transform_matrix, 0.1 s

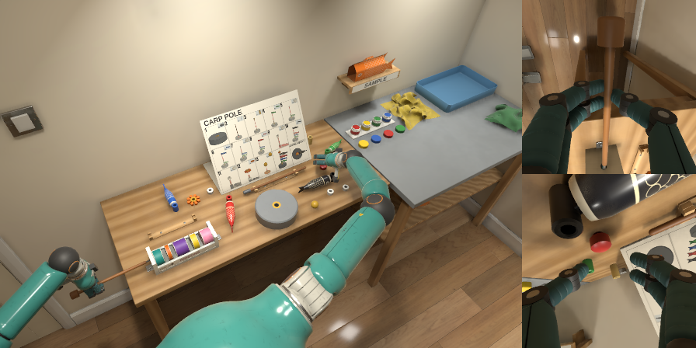R 592 -719 61, 71 -13 -69, 38 90 22, 50, tips 0 -34 145, 12 33 147, -12 33 147. L 521 217 44, 20 -9 -97, 98 -1 20, 3, tips 0 9 144, 12 -11 146, -12 -11 146. Base. Camera -224 57 1151, 59 -34 -73, -50 -87 0
right matrix: -0.592 0.380 0.711 0.592 0.421 0.898 -0.129 -0.719 -0.687 0.223 -0.691 0.061; gripper: 0.050; thumb: 0.000 -0.034 0.145; index: 0.012 0.033 0.147; middle: -0.012 0.033 0.147
left matrix: 0.033 0.979 0.202 0.521 0.996 -0.015 -0.093 0.217 -0.088 0.204 -0.975 0.044; gripper: 0.003; thumb: 0.000 0.009 0.144; index: 0.012 -0.011 0.146; middle: -0.012 -0.011 0.146
base: 0.000 0.000 0.000

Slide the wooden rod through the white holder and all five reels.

right matrix: -0.592 0.380 0.711 0.592 0.421 0.898 -0.129 -0.719 -0.687 0.223 -0.691 0.060; middle: -0.012 0.034 0.146
left matrix: 0.033 0.979 0.202 0.520 0.996 -0.015 -0.094 0.208 -0.089 0.204 -0.975 0.043; gripper: 0.000; thumb: 0.000 -0.015 0.129; index: 0.012 0.008 0.136; middle: -0.012 0.012 0.134
